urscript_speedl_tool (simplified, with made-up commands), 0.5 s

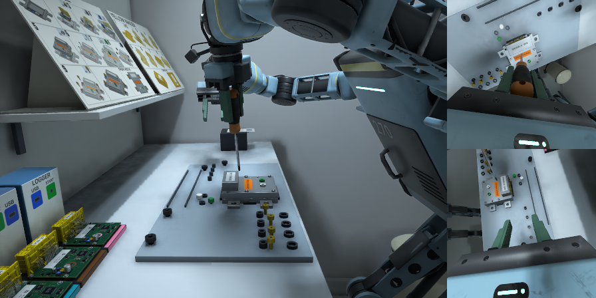R -34 124 963, -5 75 -66, -100 -1 7, 42. L 20 88 716, 8 98 19, 59 -20 78, 33. Base. Camera 308, -1 23 97, 100 4 0

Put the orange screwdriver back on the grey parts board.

right: speedl(in_tool([0.011, 0.000, 0.009, 0.00, 0.00, 0.00]), a=5)
right: rq_move(157)
left: speedl(in_tool([0.042, 0.000, 0.008, -0.21, 0.10, -1.98]), a=5)
left: rq_move(254)
set_base([0.000, 0.000, 0.000])
